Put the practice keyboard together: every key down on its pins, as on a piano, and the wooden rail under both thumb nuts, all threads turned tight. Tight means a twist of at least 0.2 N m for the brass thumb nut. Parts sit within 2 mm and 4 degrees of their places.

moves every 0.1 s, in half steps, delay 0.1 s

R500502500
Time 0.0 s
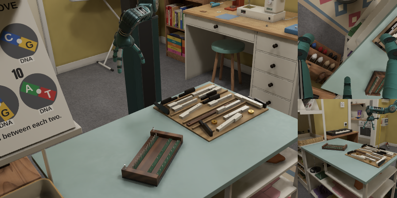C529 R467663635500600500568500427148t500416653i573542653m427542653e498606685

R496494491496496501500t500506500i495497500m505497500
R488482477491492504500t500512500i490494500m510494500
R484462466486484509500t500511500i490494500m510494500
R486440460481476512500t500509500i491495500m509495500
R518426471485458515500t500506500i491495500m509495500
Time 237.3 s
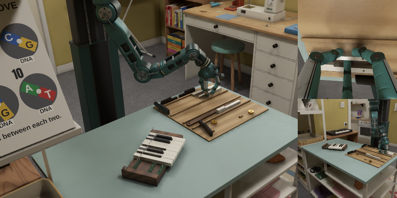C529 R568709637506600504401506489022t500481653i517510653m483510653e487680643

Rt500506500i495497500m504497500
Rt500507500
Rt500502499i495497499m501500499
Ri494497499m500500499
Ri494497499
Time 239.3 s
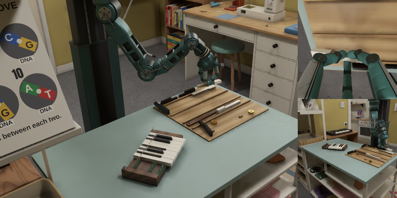C529 R564692632506600504400506493009t500489651i508505651m484509653e493677640

R438468391500524500500
R433482384500524502500
R435494387500524502500
R435500385500524502500
R435504385500524502500
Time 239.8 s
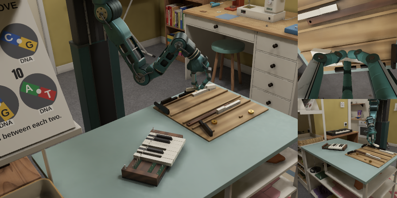C529 R548687603506600503401506514009t500489651i508505651m484509653e487678628

R433502382500526500500
R433502384500526500500
R433502384500524500500
R435502385500524502500
R435502381500526502500
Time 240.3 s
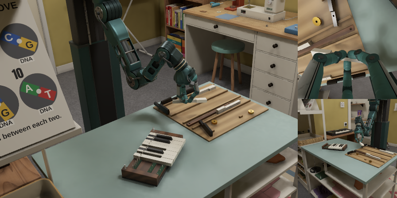C529 R531687573507600503407505535009t500489651i508505651m484509653e480676615

R433502382500526500500
R433502382500526500500
R433500384498524500500
R433500384498524500500
R435502385500526500500
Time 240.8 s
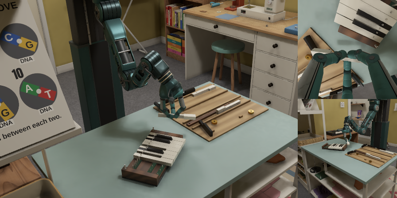C529 R514687543507600502417505555009t500489651i508505651m484509653e473670601

R435502385500526500500
R435502385498524500500
R435502383498524500500
R437500387500524500500
R438502391500524500500
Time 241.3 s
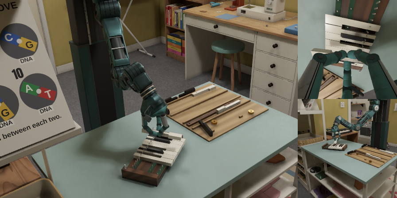C529 R497687514508600502431504572009t500489651i508505651m484509653e466656585

R445508402498522500500
R454518416498518500500
R472536446498512500500
R486548469
R499550488498502502500
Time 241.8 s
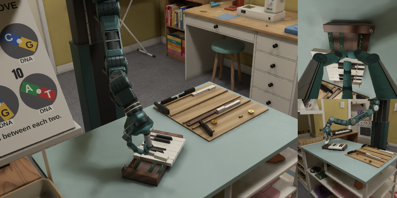C529 R486693496508600502441504581009t500489651i508505651m484509653e462642574

R502540494
R504524500
R502510502498500500500
R502502500
hold
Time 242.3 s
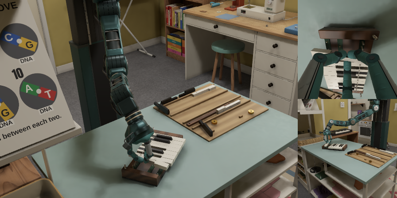C529 R486699495508600500442504581009t500489651i508505651m484509653e462643575

hold
R498504498500500494500
R496506498501498490500
R494508498503498488500
R496508498503496488500
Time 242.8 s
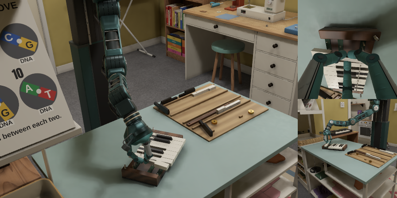C529 R486699495513599501441507581009t500489651i508505651m484509653e460642574

R498510500
R500510500
R500510500
R500510500
R500512500500500498500
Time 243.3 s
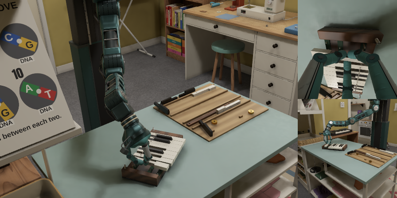C529 R486701495516599502440508580009t500489651i508505651m484509653e459640573

R500512500
R498506498
hold
R500502500
hold
